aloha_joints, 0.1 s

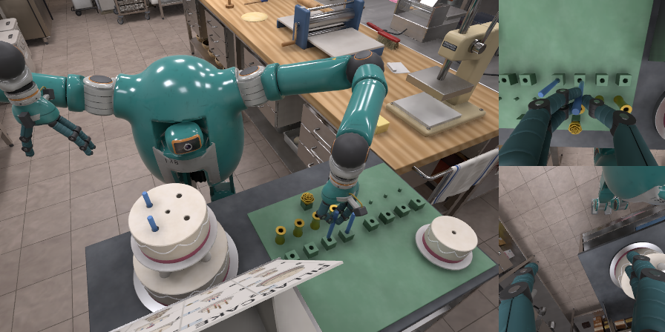R joints 108 96 -56 127 131 -107 -26, 260 -278 297, 0 0 -100, 0 100 0, 126, tips 0 -75 146, 12 74 147, -12 74 147. L joints 106 90 -97 101 -74 85 -44, 426 401 147, -1 4 -100, 28 -96 -4, 0, tips 0 8 146, 12 -9 147, -12 -9 147. Torso joints 486. Base. Camera 854 168 786, -71 4 -71, 8 100 -2
[1.857, 1.579, -1.690, 1.767, -1.285, 1.478, -0.776, 0.00, 0.000, 0.008, 0.146, 0.012, -0.009, 0.147, -0.012, -0.009, 0.147, 1.878, 1.671, -0.984, 2.216, 2.280, -1.868, -0.448, 1.00, 0.000, -0.075, 0.146, 0.012, 0.074, 0.147, -0.012, 0.074, 0.147, 0.486, 0.000, 0.000, 0.000]

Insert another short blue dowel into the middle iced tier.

[1.918, 1.529, -1.641, 1.759, -1.245, 1.561, -0.734, 0.00, 0.000, 0.004, 0.144, 0.012, -0.007, 0.146, -0.012, -0.007, 0.146, 1.877, 1.672, -0.984, 2.216, 2.280, -1.868, -0.450, 1.00, 0.000, -0.075, 0.146, 0.012, 0.074, 0.147, -0.012, 0.074, 0.147, 0.486, 0.000, 0.000, 0.000]
